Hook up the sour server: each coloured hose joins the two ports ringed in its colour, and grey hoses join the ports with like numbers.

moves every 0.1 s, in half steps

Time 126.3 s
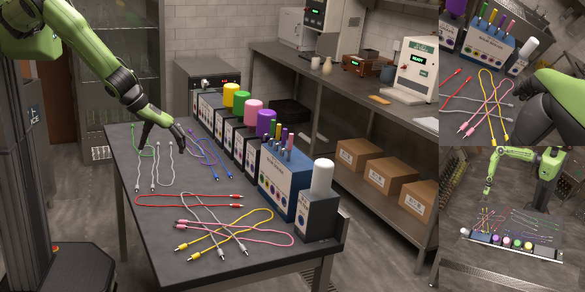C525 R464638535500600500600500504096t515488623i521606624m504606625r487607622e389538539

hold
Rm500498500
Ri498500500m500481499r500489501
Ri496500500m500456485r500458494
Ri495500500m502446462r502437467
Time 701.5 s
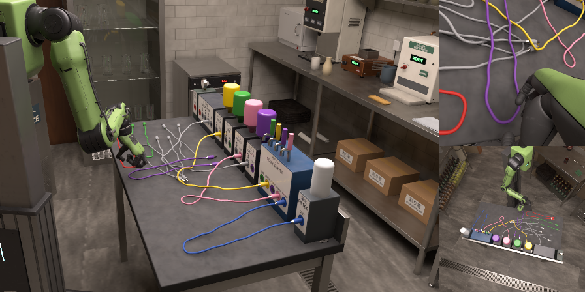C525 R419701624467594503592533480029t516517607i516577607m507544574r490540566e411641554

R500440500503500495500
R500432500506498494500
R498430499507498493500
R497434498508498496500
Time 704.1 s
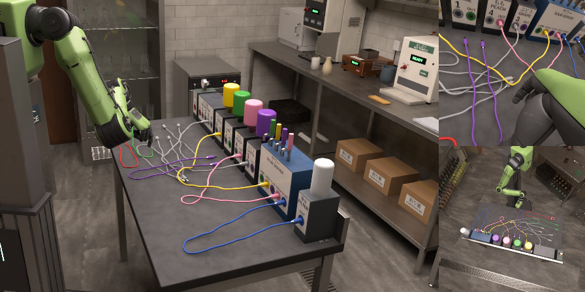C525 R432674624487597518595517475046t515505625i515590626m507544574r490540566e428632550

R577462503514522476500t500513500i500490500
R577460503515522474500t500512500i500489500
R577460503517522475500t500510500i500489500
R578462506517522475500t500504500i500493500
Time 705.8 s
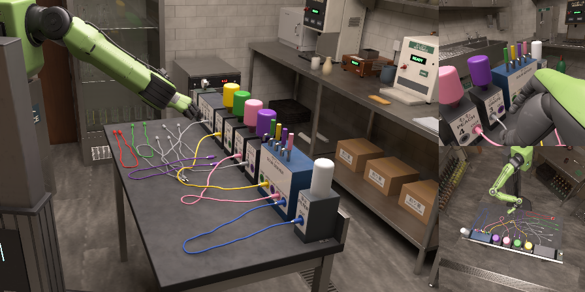C525 R484649628551576540572487432016t515525624i515569625m506543574r490540566e459604558

B500500511
B500500529
B500500544
B500500546
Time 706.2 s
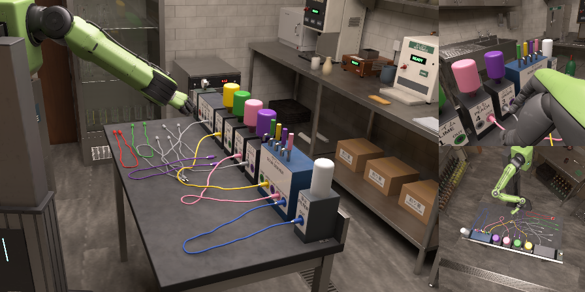C525 R477649641547576544578487439016t515525624i515569625m506543574r490540566e459604566

R498500503 B500500537
B500500519
R501500496
R502500494
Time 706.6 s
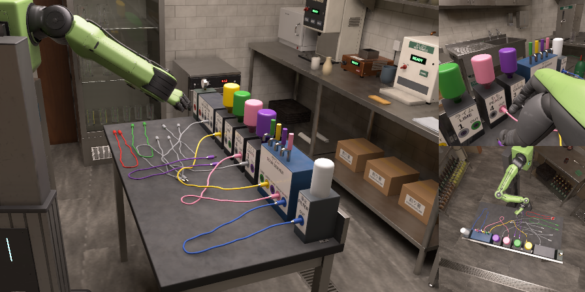C525 R472649648545576546581487443016t515525624i515569625m506543574r490540566e458604575

hold
hold
hold
hold
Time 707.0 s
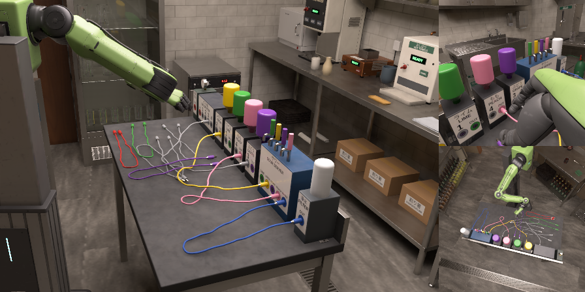C525 R472649648545576546581487443016t515525624i515569625m506543574r490540566e458604574

hold
hold
R500506500
R499516502e500516500
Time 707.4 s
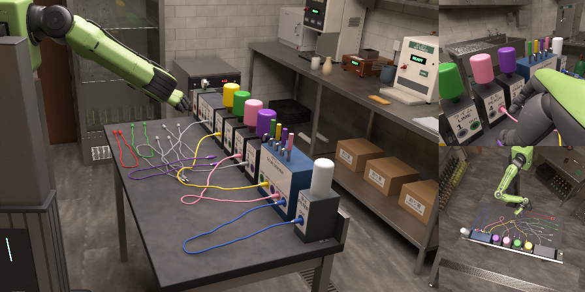C525 R473649648544577547581487443016t515525624i515569625m506543574r490540566e458604574

R498530499e502532501
R498542499e500542500
R499550502e498546499
R499554502e497548498
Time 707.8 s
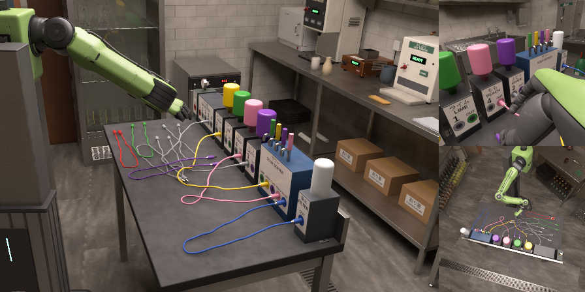C525 R473659647544577547581487443016t515525624i515569625m506543574r490540566e458612574

R499550502e498546499
R497548501e498546499
R497546501e498546499
R499544502e500544500
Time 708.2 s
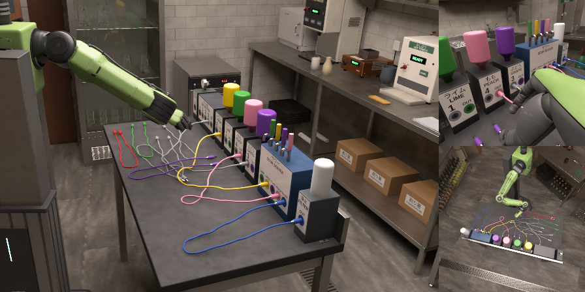C525 R472670647544577547582488443016t515525624i515569625m506543574r490540566e458622574

R499546502e500544500
R497546501e500544500
R497546501e500544500
R497540501e500542500
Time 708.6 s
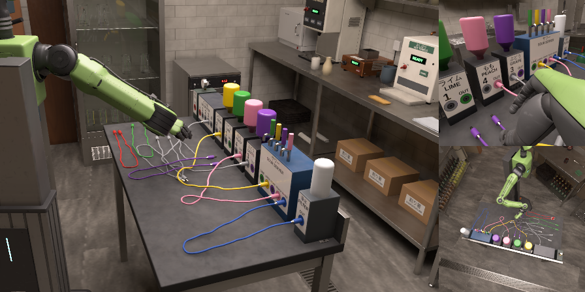C525 R472679647544577547582488443016t515525624i515569625m506543574r490540566e458632574

R499532502e502540504
R499520502e502528504
hold
hold
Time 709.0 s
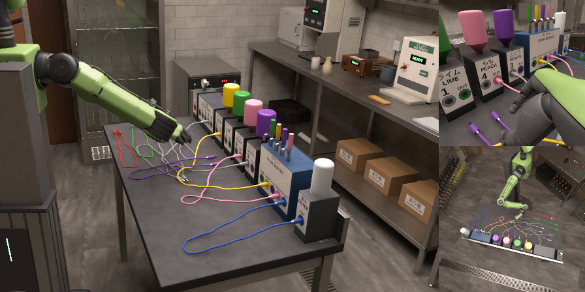C525 R472683648545576546581487443016t515525624i515569625m506543574r490540566e458639574

R518500502504508498500
R539502507505516496500
R551508510507524497500
R557512509508530498500
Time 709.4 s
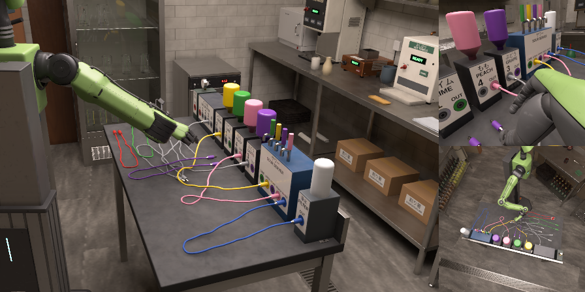C525 R481684649553574543572488432016t515525624i515569625m506543574r490540566e457640577

R555514503508532498500
R549518499506532499500
R541526496502534504500
R531534497501534506500
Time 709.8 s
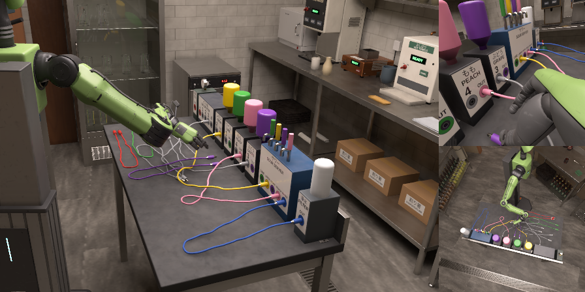C525 R491688649560573532555491417016t515525624i515569625m506543574r490540566e453647583

R517538497501528510500
R505538496498524511500
R495534497498518511500
R490528501498514511500
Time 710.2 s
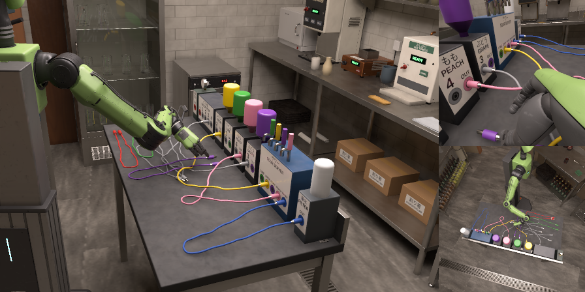C525 R493697647559578520539494408016t515525624i515569625m506543574r490540566e448653590

R493516500
R497506501499502502500
hold
hold
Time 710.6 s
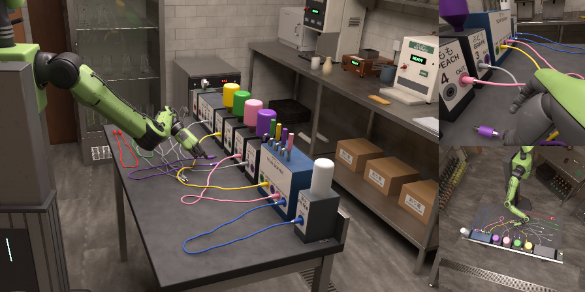C525 R492699647558579518537494407016t515525624i515569625m506543574r490540566e446654592

R518496509500502500500
R538494518
R549498520502504501500
R548510518502504504500
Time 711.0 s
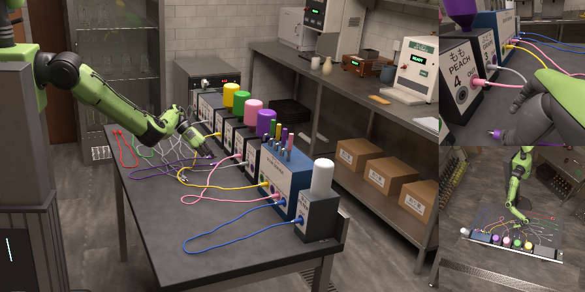C525 R500699651557580517534495406016t515525624i515569625m506543574r490540566e446653596

R529526510504502505500
R508540503505498503500
R501540498505498503500
R501536498502498504500
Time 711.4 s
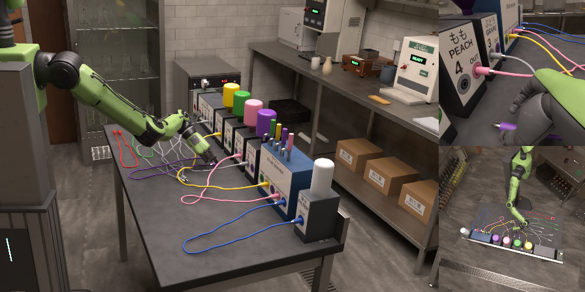C525 R503707651555581520535499406016t515525624i515569625m506543574r490540566e445654599

R500530500502498504500
R500522500503500502500
R500512500
hold
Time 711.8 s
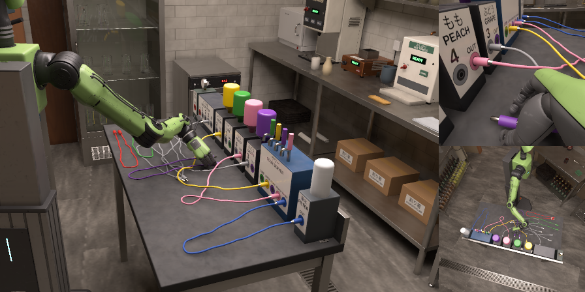C525 R503711652554582521535501406016t515525624i515569625m506543574r490540566e443655599

hold
Rt500504500i500497500
hold
Ri500496500
Rt500503500i500496500
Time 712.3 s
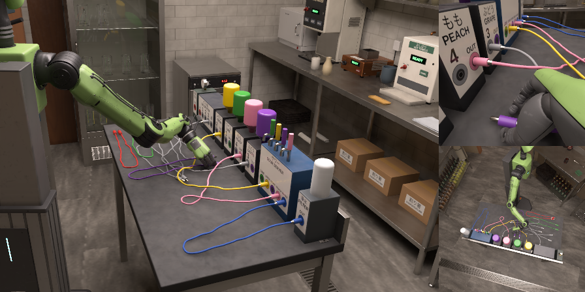C525 R503711651554582521535501406012t515528624i515567625m506543574r490540566e443655599

Rt500503500i500496500
R499502502i500496500
Rt500503500i500495500
Ri500495500
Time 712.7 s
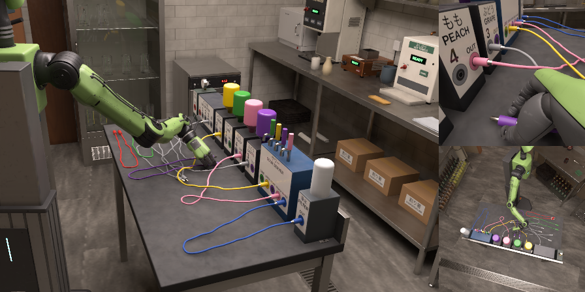C525 R503711651554582521535501406008t515531624i516564625m506543574r490540566e443655599

Rt499503500i500495500
Rt499503500i500495500
Rt500501500i500496499
Rt501508497i502489496m500500498r500500498
